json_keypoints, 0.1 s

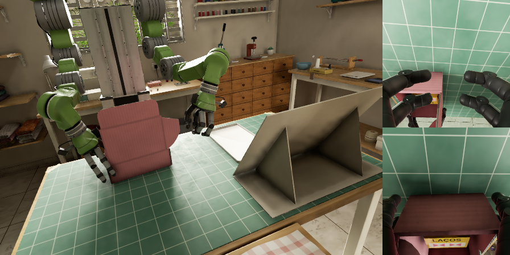R 493 -76 42, -5 34 -94, -99 -14 0, 126, tips 19 -74 147, 18 74 146, -18 78 144, -18 -76 145. L 521 249 112, 6 -40 -91, 99 15 0, 41, tips 18 30 131, 18 -27 131, -18 -27 130, -18 27 131. Base. Camera 1206 88 453, -89 19 -41, 25 96 -9
{"right": {"points": [498.9, -116.9, 154.7, 565.2, -65.7, 41.9, 420.5, -86.1, 42.2], "thumb": [18.7, -74.1, 146.8], "index": [18.4, 74.4, 146.5], "middle": [-18.4, 78.1, 143.9], "ring": [-18.4, -76.1, 145.2]}, "left": {"points": [514.3, 296.8, 221.4, 551.4, 253.2, 111.5, 490.9, 243.9, 111.8], "thumb": [18.2, 30.0, 131.2], "index": [18.4, -27.1, 130.5], "middle": [-18.4, -26.9, 130.4], "ring": [-18.4, 26.9, 130.7]}, "base": [0.0, 0.0, 0.000]}

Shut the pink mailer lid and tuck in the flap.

{"right": {"points": [495.1, -116.3, 145.2, 562.6, -65.5, 33.0, 418.0, -86.4, 31.6], "thumb": [18.7, -74.4, 147.0], "index": [18.4, 73.5, 146.4], "middle": [-18.4, 35.0, 154.0], "ring": [-18.4, -36.6, 154.4]}, "left": {"points": [534.8, 294.2, 221.5, 572.0, 250.9, 111.8, 512.9, 241.9, 111.6], "thumb": [18.2, 27.5, 131.1], "index": [18.4, -28.2, 130.5], "middle": [-18.4, -27.6, 130.5], "ring": [-18.4, 27.5, 130.7]}}
